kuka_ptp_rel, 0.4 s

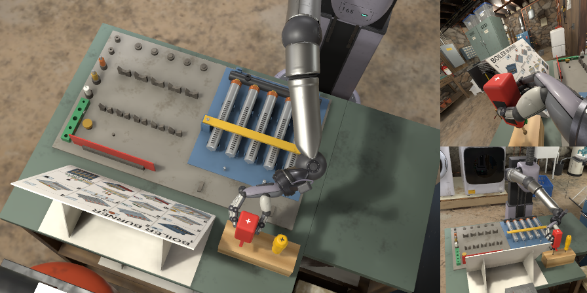R joints 104 -8 27 44 68 61 9, 765 -95 197, 94 0 -35, 0 -100 0, 36, tips 13 11 104, 18 59 106, 4 59 104, -10 60 101. Torso joints 819. Base. Camera 1069 -79 1344, -37 -11 -92, -33 94 3

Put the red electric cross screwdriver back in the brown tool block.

PTP_REL {A1 -1.29, A2 -0.22, A3 -0.31, A4 -0.74, A5 -0.49, A6 -0.13, A7 0.70}
GRIP(21.4)
